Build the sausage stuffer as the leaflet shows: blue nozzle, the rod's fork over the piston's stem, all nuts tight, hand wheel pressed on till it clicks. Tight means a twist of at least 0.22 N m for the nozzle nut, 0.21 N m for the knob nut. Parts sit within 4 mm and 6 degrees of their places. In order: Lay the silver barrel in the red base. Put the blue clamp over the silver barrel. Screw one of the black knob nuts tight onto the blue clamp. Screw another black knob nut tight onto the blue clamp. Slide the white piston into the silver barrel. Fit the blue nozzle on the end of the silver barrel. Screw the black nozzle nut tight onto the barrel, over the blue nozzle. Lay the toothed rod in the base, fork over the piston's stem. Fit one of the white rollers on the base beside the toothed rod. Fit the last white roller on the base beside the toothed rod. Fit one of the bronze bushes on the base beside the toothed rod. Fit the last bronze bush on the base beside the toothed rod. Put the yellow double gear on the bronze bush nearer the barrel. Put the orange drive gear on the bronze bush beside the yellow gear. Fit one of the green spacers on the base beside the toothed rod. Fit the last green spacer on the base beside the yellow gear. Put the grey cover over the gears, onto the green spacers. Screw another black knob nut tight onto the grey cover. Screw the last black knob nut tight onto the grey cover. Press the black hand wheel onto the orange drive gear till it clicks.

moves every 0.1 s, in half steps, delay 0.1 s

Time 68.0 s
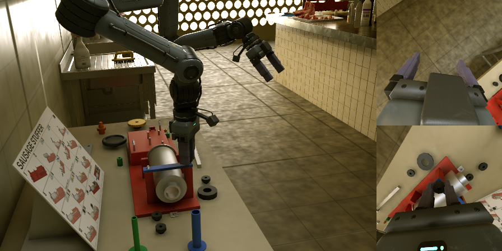C521 R493631504499600501445500417028e438522474 L577595600557577469443510419094e476575669

R503498497499578499500
R503498497499550499500
R503498497500538500500
R503498497499536501500
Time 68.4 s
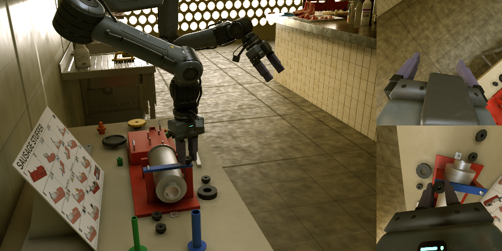C521 R493631504500600501411500454028e436525475 L577595600557577469443510419094e476575669

R503498497497536500500
R503498497499542499500
R503498497500568500500e496506502
R503498497500594500500
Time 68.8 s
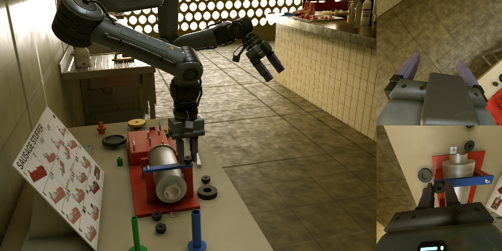C521 R493631504500600501400500497028e435526475 L577595600557577469443510419094e476575669

R503498497499606501500
R500498497499608501500
R500498497499610501500
R500498497499610501500
